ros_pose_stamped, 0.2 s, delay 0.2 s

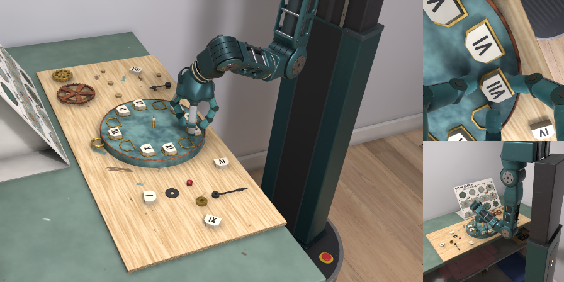R 362 -63 54, 0 0 -100, -20 98 0, 42, tips 0 -29 152, 26 15 153, -25 14 152. Base. Camera 1219 749 889, -61 -53 -60, -70 71 9
pose: {position: {x: 0.3622, y: -0.0634, z: 0.0542}, orientation: {x: 0.099, y: -0.995, z: 0.000, w: 0.001}}
gripper: {position: 0.0417}
thumb: {thumb_x: 0.0000, thumb_y: -0.0295, thumb_z: 0.1522}
index: {index_x: 0.0258, index_y: 0.0149, index_z: 0.1528}
middle: {middle_x: -0.0245, middle_y: 0.0142, middle_z: 0.1519}
base: {forward: 0.0000, left: 0.0000, turn_left: 0.000}

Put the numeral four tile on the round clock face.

pose: {position: {x: 0.3655, y: -0.0372, z: 0.0768}, orientation: {x: 0.230, y: -0.973, z: 0.000, w: 0.000}}
gripper: {position: 0.0434}
thumb: {thumb_x: 0.0000, thumb_y: -0.0300, thumb_z: 0.1522}
index: {index_x: 0.0266, index_y: 0.0153, index_z: 0.1527}
middle: {middle_x: -0.0262, middle_y: 0.0145, middle_z: 0.1519}
